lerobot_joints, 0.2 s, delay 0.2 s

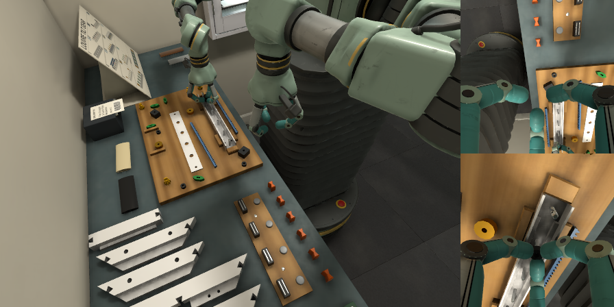R joints 78 40 -96 122 -137 100 61, 399 -159 809, 1 0 -100, -99 15 -1, 10, tips 0 -14 132, 11 6 132, -11 6 132. L joints 107 51 -97 137 -111 105 77, 343 207 970, 0 0 -100, 91 42 0, 24, tips 0 20 133, 17 -10 133, -17 -10 133. Torso joints 325. Base. Camera 550 561 1368, -18 -62 -77, -92 38 -8
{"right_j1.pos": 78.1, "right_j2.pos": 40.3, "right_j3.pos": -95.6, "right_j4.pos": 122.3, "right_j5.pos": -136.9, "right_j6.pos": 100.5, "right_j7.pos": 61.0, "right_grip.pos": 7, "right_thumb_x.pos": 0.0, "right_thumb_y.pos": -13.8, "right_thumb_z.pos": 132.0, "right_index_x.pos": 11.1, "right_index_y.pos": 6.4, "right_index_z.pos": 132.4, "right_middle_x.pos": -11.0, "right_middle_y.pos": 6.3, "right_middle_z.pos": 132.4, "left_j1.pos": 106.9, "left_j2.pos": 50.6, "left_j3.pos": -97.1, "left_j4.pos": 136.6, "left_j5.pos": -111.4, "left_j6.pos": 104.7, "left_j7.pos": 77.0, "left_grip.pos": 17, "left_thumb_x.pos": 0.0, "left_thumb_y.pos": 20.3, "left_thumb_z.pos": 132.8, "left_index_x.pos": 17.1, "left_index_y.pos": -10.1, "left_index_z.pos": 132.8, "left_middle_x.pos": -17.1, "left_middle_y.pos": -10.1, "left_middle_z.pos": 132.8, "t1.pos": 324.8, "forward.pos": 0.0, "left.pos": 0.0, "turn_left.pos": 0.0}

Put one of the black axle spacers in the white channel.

{"right_j1.pos": 77.4, "right_j2.pos": 40.2, "right_j3.pos": -95.9, "right_j4.pos": 122.0, "right_j5.pos": -137.5, "right_j6.pos": 100.0, "right_j7.pos": 61.2, "right_grip.pos": 0, "right_thumb_x.pos": 0.0, "right_thumb_y.pos": -11.9, "right_thumb_z.pos": 130.4, "right_index_x.pos": 8.1, "right_index_y.pos": 3.4, "right_index_z.pos": 130.4, "right_middle_x.pos": -8.1, "right_middle_y.pos": 3.3, "right_middle_z.pos": 130.4, "left_j1.pos": 106.9, "left_j2.pos": 50.6, "left_j3.pos": -97.1, "left_j4.pos": 136.6, "left_j5.pos": -111.4, "left_j6.pos": 104.7, "left_j7.pos": 77.0, "left_grip.pos": 17, "left_thumb_x.pos": 0.0, "left_thumb_y.pos": 20.0, "left_thumb_z.pos": 132.3, "left_index_x.pos": 17.9, "left_index_y.pos": -9.9, "left_index_z.pos": 132.5, "left_middle_x.pos": -17.9, "left_middle_y.pos": -9.9, "left_middle_z.pos": 132.5, "t1.pos": 324.8, "forward.pos": 0.1, "left.pos": 0.1, "turn_left.pos": 0.0}
